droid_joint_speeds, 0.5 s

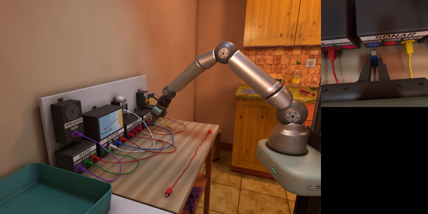R joints 25 43 -4 88 16 19 -19, 659 -312 40, 46 -19 -87, -38 -92 0, 14. Torso joints 502. Base. Camera 569 856 454, 3 -96 -26, -100 -3 -1

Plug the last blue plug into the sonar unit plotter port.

[0.00, 0.10, -0.01, -0.18, 0.00, 0.07, 0.02, 1.00, 0.000, 0.000, 0.000, 0.000]
